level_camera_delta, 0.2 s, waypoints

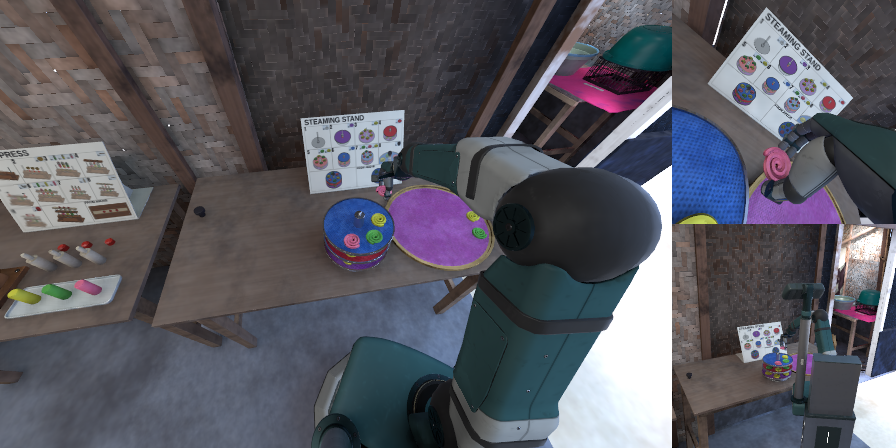R 163 529 547, 0 100 0, -5 0 100, 49, tips 15 14 124, 21 78 125, 4 78 125. Base. Head 24 53. Camera 708, 0 80 60, 100 0 0

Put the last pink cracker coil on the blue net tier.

R455485471500490500485t501511499i500492499m500496499 B500500500
